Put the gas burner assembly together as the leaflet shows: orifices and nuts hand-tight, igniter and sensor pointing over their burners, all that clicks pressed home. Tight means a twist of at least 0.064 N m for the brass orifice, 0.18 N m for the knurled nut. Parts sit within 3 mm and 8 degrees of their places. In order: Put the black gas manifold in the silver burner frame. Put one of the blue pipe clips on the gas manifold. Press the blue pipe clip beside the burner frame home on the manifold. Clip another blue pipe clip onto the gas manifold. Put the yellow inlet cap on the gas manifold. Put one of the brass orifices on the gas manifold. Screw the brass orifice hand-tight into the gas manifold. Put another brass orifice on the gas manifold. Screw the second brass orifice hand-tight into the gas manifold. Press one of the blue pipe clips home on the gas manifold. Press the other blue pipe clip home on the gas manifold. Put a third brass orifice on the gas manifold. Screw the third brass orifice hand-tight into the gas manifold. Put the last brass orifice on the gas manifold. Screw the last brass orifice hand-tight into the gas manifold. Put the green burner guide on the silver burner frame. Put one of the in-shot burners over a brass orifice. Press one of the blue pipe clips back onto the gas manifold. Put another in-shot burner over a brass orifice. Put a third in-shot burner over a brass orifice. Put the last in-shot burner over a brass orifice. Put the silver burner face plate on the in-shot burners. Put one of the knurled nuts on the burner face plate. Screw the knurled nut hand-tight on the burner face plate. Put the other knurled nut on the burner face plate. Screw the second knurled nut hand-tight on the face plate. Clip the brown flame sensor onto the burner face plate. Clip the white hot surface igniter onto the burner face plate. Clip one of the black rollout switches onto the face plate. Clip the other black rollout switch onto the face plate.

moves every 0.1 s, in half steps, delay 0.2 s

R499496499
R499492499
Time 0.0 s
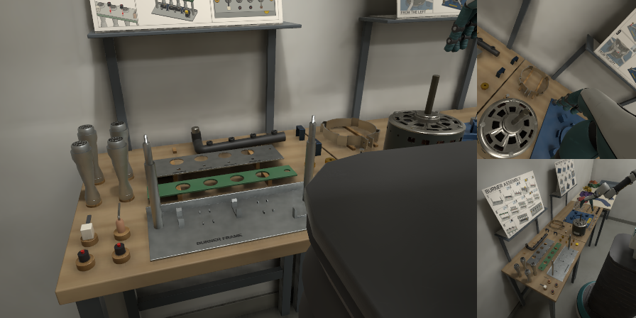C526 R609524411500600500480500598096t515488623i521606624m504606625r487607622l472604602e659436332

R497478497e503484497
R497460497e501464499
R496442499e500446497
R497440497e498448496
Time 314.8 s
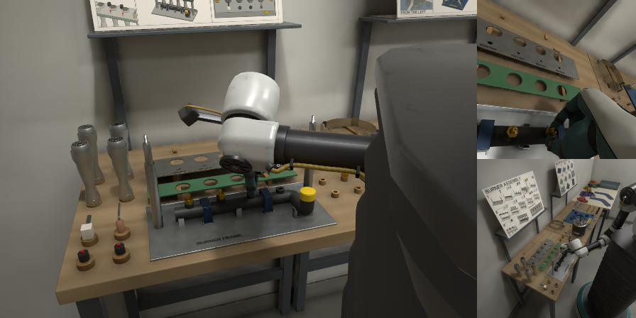C526 R505582389499600500521501598002t515534624i516558625m506544563r490543556l478542551e569535328

Rt500498500i500502500
Rt501497500i500502500
hold
R499496499
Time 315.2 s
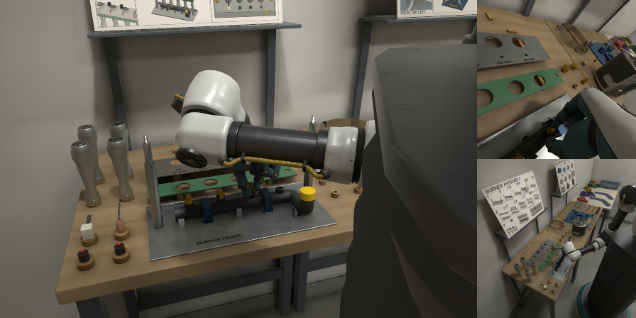C526 R505582388500600500570500572005t514532624i516559625m506544563r490543556l478542551e558535331

hold
hold
hold
R499496499500496500500
R497496500500458500500
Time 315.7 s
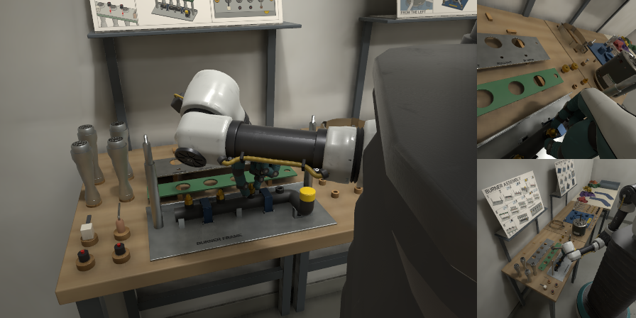C526 R505582389500600500570500572008t515530624i516561625m506544563r490543556l478542551e557535331

R497498500500416500500
R500498497500386500500
R500496497500378500500
R500496497501374501500i499501500m500500502r500498503l500498503
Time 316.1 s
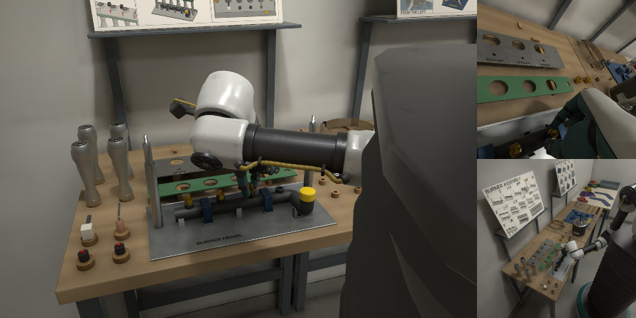C526 R504582389500600500541500591008t515530624i516561625m506544563r490543556l478542551e563536329

R499498499501374501500i499502500m500499507r500499504l500499503
R499498499501374501500m500500505r500499505l501498506
R497496497501376501500i500501500m500500503r500499502l501499503
R498496496499380501500m500500502r500500502
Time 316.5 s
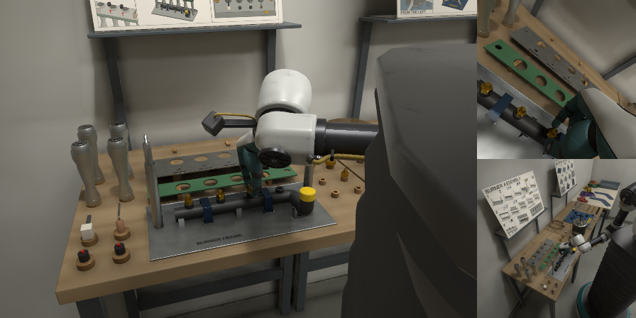C526 R504582389501600500461500592008t515530624i515563625m506543567r490542559l478541553e585533331

R498496496499388501500m500500502r500500502l500500502
R497496497499396501500m500500502r500500502
R496496496499404501500m500500502r500500502
R497496497499408501500m500500502r500500502l500500502
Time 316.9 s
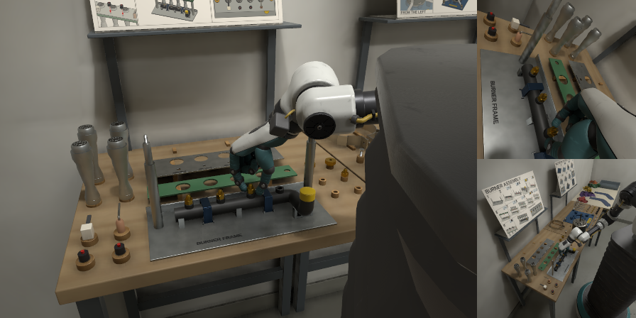C526 R504582389501600501408500539008t515530624i515564625m506544570r490542563l478540557e600522351

R497496497499412501500m500500502
R499496499500412500500m500500502r500499501
R499496499499410499500m500500502r500499501
R499496499499406499500
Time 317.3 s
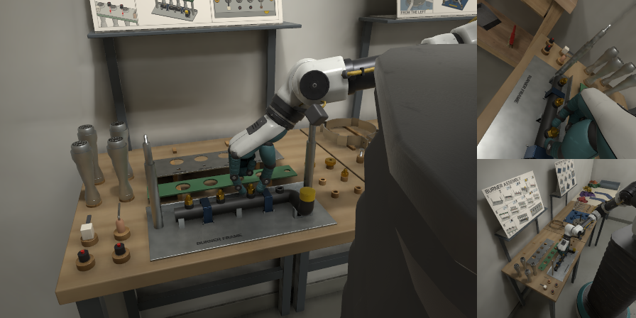C526 R504582388500600501402500479008t515530624i515564625m506543572r490542565l478540559e600510370

R497494497497400500500
R498494496497392500500
R498494496497384500500
R498496496499376499500
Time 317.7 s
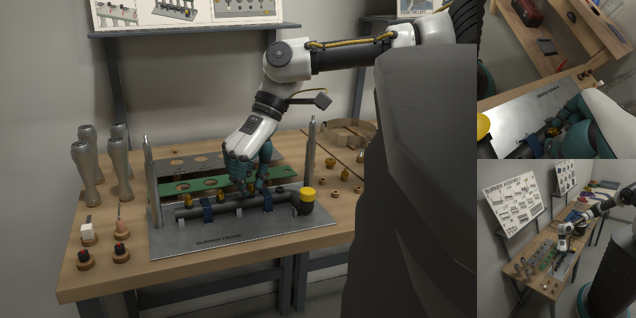C526 R504582389500600501433501425008t515530624i515563625m506543574r490541565l478540559e590510377

R498496496499376499500
R498496496500406497500t500504500i500496500
R498496496500452497500
R501498499500514497500i500496500
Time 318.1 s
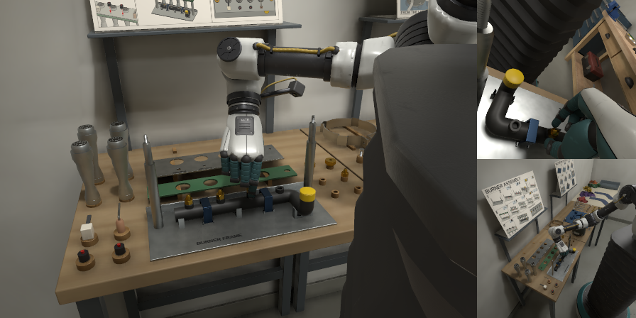C526 R504582388499600500507500400008t515530624i515563625m506543574r490541566l478540559e568519372

R501498499499572499500i500498499
R504498498500610500500t500506498i501495498m500500498r500500498l501500498
R501496499500622500500t501510497i501491497m500500497r500500497
R500496497499620501500m500500497r500500497l501500497
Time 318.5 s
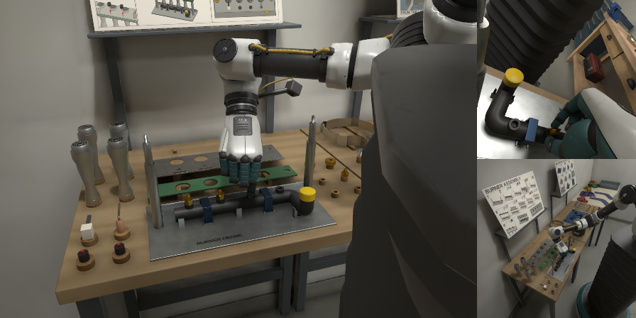C526 R504583388500600500499500400004t515532624i516560625m506543574r490541566l478540559e566520371

R497496497499612501500t503509498i502490497m500500497r500500497
R497496497500604503500m500500497r500500497l501500498
R497496497501598501500m500500497r500500497l500500498
R500496497501592501500t502509497i501491497m500500497r500500497l500500498
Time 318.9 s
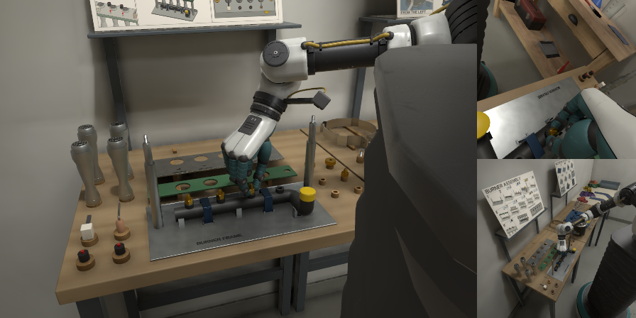C526 R504583389501600500423501436002t514534624i516559625m507544570r490540562l479540556e588510377

R498496496500588503500
R499496499500588503500m500500497r500501498l500501498
R497496497501590501500
R497496497501594501500m500500497r500501498l500501498
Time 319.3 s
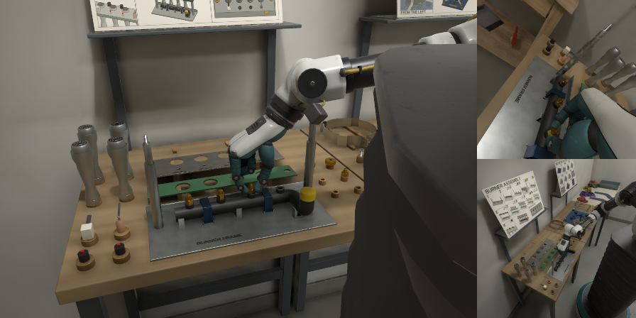C526 R504583389501600500400501492002t515534624i516559625m507544567r490540559l479540554e600510370

R497496497501602501500
R499496499501608501500
R499496499501616499500t503509497m500501499r499501499l500501499
R497496500501622499500
